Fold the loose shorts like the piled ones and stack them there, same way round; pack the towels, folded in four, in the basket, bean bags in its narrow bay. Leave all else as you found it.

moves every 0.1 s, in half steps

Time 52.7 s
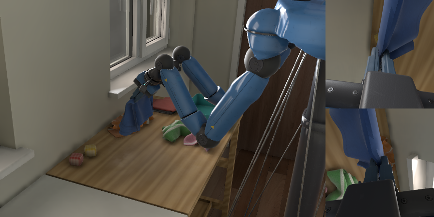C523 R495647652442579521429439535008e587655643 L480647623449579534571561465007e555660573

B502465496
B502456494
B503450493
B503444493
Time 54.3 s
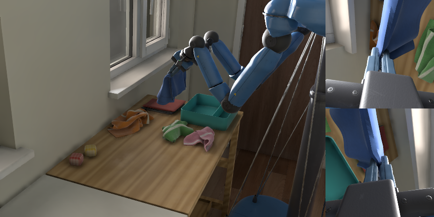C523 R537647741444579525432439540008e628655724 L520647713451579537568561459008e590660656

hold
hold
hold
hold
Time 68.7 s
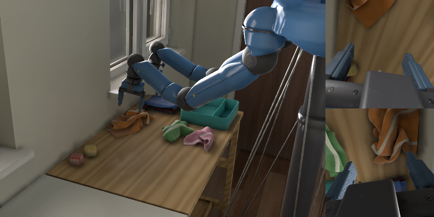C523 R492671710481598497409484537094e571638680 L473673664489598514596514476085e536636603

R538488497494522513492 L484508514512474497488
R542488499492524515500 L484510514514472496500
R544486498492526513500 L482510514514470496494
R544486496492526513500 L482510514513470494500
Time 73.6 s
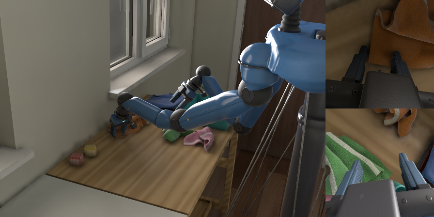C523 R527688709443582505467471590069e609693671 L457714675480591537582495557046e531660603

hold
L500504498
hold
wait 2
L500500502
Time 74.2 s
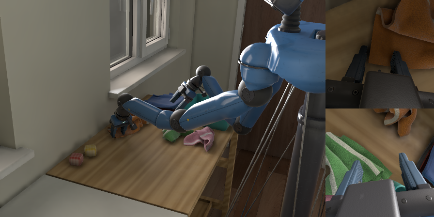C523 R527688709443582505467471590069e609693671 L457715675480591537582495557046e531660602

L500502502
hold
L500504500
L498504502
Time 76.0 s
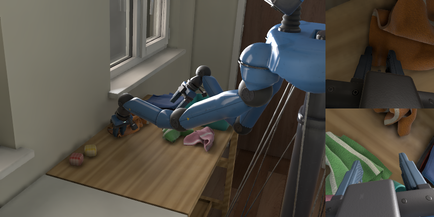C523 R527688709443582505467471590069e609693671 L458715677480590538582495557029e531659603

L506508503
L506508501498500500495
L508508503
L506508503500500500494
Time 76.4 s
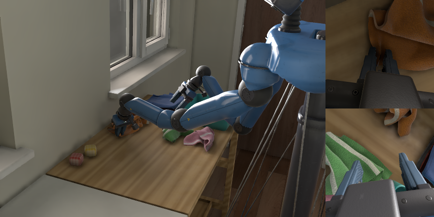C523 R527688709443582505467471590069e609693671 L459715678479590538582495557017e531660604

L508508503
L506510503500500498496
L508510503
L508510503
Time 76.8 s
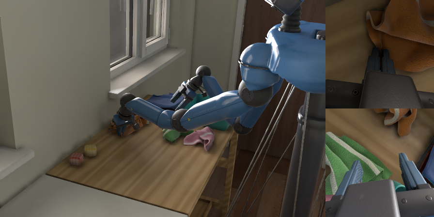C523 R527688709443582505467471590069e609693671 L460715678479590538582495557007e532660604

L506510503
L506508503
hold
L504510501
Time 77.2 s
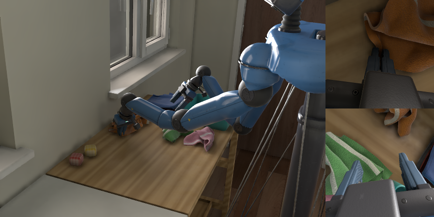C523 R527688709443582505467471590069e609693671 L461715679479590538582495557007e532661604

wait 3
R500498500 L502508500
R500492500e500490500 L502500500e502492500
R498480500e500480500 L502488500e502480502
R498470500e500468500 L502474500e502468502
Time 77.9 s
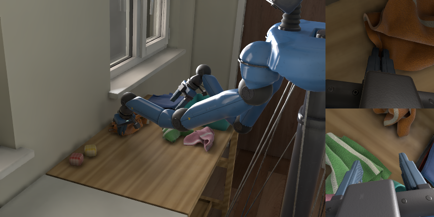C523 R527687709443582505467471590069e609691671 L461715679480590538582495557006e533659604

R502462500e500460500 L502462500500500500495e500460502
R502452500e498456502 L502452500e500458500
R502444500e493456505 L502444500e500458500
R500450500e494458503 L500450500e500460500
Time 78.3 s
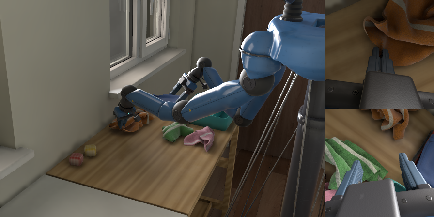C523 R527676709443582505467471590069e609681671 L461704679480590538582494557004e533650604

R500460500e498460500 L498458500e500460500
R500464500e502462498 L500464500e500460500
R500462500e502460500 L500460500e500458500
R500458500e500458500 L502458500e500458500
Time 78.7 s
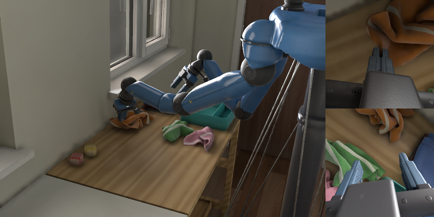C523 R527667709443582505467471590069e609673671 L461695679480590538582494557004e533641604

R502456500e500458500 L500456500e500458500
R502460500e500460500 L500460500e500460500
R500464498e502462498 L500462500e500462500
R500460498e500460500 L500460500e500462500
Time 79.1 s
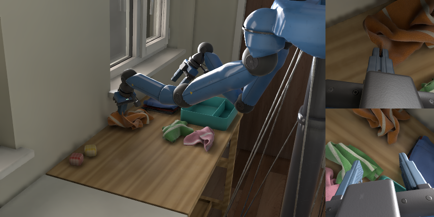C523 R527658709443582505467471590069e609664671 L461686679480590538582494557004e533632604

R500458500e498458500 L500458498e500460500
R500458500e498458500 L500458498e500460500
R500462500e502460500 L502462500e500460500
R500460500e500460500 L502460500e500460502
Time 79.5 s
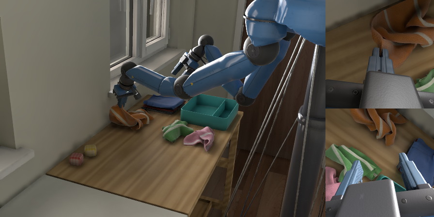C523 R527649709443582505467471590069e608655671 L461677679480590538582494557004e533623604

R502458500e500460500 L500458500e500460500
R502458500e500460500 L500458500e500460500
R500460500e500460500 L500460500e500460500
R500462500e500460500 L500462500e500460500
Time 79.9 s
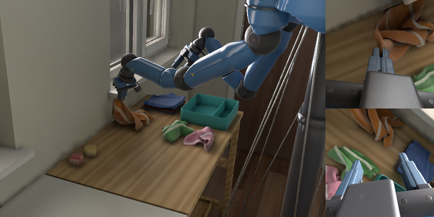C523 R527640709443582505467471590069e608646671 L461668679480590538582494557004e533614604

R500464500e502462498 L500464500e500460500
R500472500e505464495 L500470500e500460500
R500480500e505472495 L500480500e500470500
R502490498e504486498 L502490500e502486500
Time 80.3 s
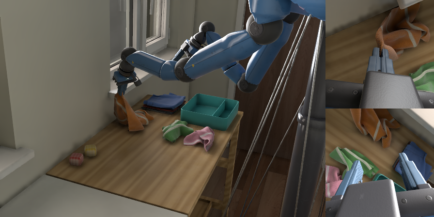C523 R527634709443582505467471590069e609638671 L461662679480590538582494557004e532606604

hold
R500498500 L500498500
hold
hold
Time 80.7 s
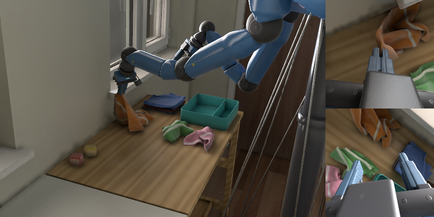C523 R527633709443582505467471590069e610638670 L461662679480590538582494557004e533606604

hold
hold
R501502494498498500500 L503486492502500504500
R500508488496498501503 L506474485505500505500
R503514479496496501500 L509462477507498507500
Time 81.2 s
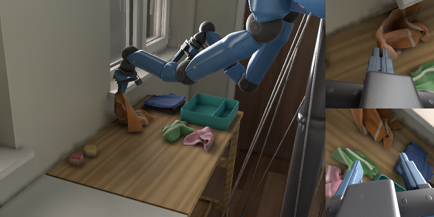C523 R527634708443582504466472590069e610638670 L461660678479590539582495557004e535609602

R505516473494496501500 L511450472509498509500
R505516473492496503500 L512446468509500509500
R503516473492494503500 L512446466509500509500
R503516473494494501500 L510448466509500511500
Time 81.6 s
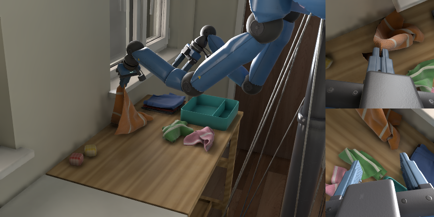C523 R528638703441581498464476590072e614640667 L464649672473585545582497557004e540619595

R503518473492494501500 L510448468511500511500
R503518473492496503500 L510448468511500509500
R503518473492496503503 L510448466509498509500
R505516473492494501500 L512448466509498509500
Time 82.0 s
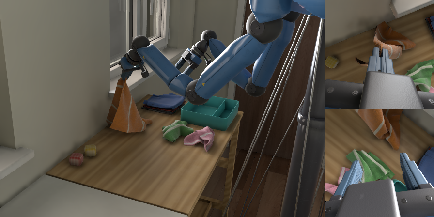C523 R528642697441580491461481590072e617641664 L466637665466579551582498557004e544624589

R504516471492494501500 L512448466509500511500
R503518473494494501500 L512450464509500511500
R503518473494494503500 L512450464511500509500
R505518473492496503500 L512450464511500509500
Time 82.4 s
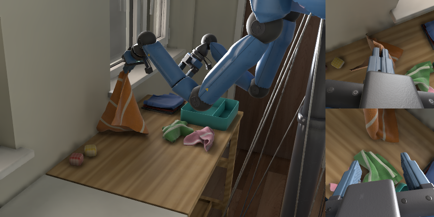C523 R529646690440579484456485589075e621642662 L469625656460571558582500557004e547628584

R503516473492496501500 L510450465509500507500
R503516473492494501500 L512450464509500507500
R505518473492494501503 L512450464509500507500
R505518473492496501500 L511452462509500507500
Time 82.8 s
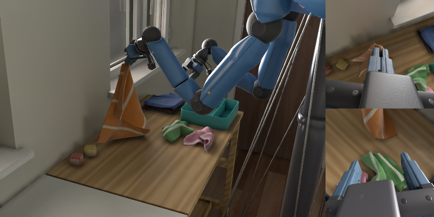C523 R530650684440577476453490588075e624642659 L472614648456564563582500557004e548630580

R503516473492496503500 L511452460509500507500
R503516473492494503500 L513452460509500507500
R503516473494494501504 L513450460511500507500
R505518473494494501500 L511452462511500507500
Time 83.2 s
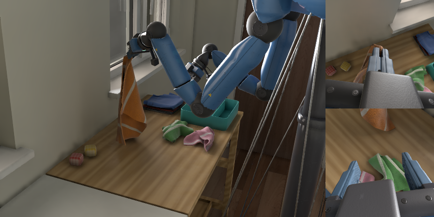C523 R530654678440575470450495586079e627643657 L474603639453557567582500557004e547631576

R505518473492496503500 L509452461509500507500
R503516473492496503500 L511452460509500507500
R503516475492494501500 L511454460509500507500
R503514479494496501500 L510464466507500505500
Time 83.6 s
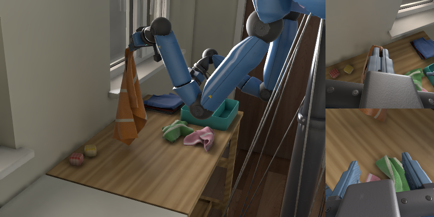C523 R531658673441572464447499585079e630643655 L477593630450550571582500557004e546631572

R502510486496498501500 L507474477504500503500
R501504492498498500500 L503486490
R502500498 L499494496502498502500
hold
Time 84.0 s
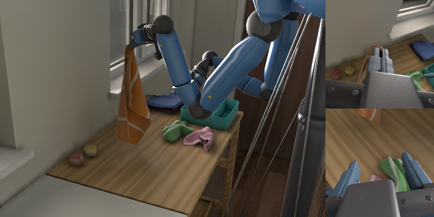C523 R531660671441571462446500584079e631643654 L478589627449547572582500557004e545631571

hold
hold
hold
hold
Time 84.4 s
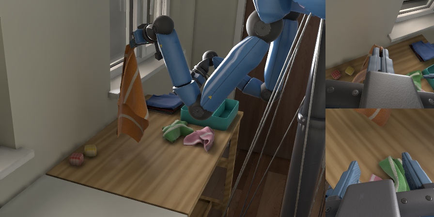C523 R531660671441571462446500584079e631643654 L478589627449547572582500558004e545631571

R500500500
hold
hold
hold
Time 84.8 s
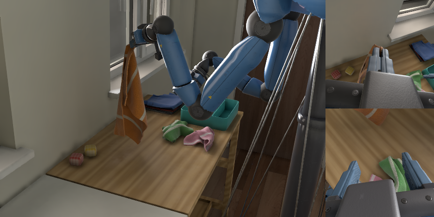C523 R531660671441571462446500584079e631643654 L478589627449547572582500558004e545631571

hold
hold
hold
hold
